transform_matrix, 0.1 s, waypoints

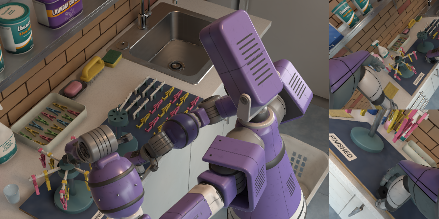R 402 77 27, 0 0 -100, 97 24 0, 35, tips 15 22 125, 24 71 126, 6 72 126, -10 42 57. L 329 399 449, 0 0 -100, -92 39 0, 90, tips 15 6 124, 23 -99 125, 6 -99 125, -10 -40 66. Base. Camera -263 1072 1477, 35 -65 -68, -88 -48 1
right matrix: -0.236 0.972 0.001 0.402 0.972 0.236 -0.004 0.077 -0.004 0.000 -1.000 0.027; gripper: 0.035; thumb: 0.015 0.022 0.125; index: 0.024 0.071 0.126; middle: 0.006 0.072 0.126; ring: -0.010 0.042 0.057
left matrix: -0.390 -0.921 0.000 0.329 -0.921 0.390 -0.001 0.399 0.001 -0.001 -1.000 0.449; gripper: 0.090; thumb: 0.015 0.006 0.124; index: 0.023 -0.099 0.125; middle: 0.006 -0.099 0.125; ring: -0.010 -0.040 0.066
base: 0.000 0.000 0.000

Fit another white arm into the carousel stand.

right matrix: -0.236 0.972 0.001 0.402 0.972 0.236 -0.004 0.077 -0.004 0.000 -1.000 0.028; gripper: 0.036; thumb: 0.015 0.021 0.125; index: 0.024 0.072 0.126; middle: 0.006 0.072 0.125; ring: -0.010 0.040 0.064
left matrix: -0.391 -0.921 0.000 0.329 -0.921 0.391 -0.001 0.399 0.001 -0.001 -1.000 0.449; index: 0.024 -0.099 0.126; middle: 0.006 -0.100 0.126; ring: -0.010 -0.041 0.066
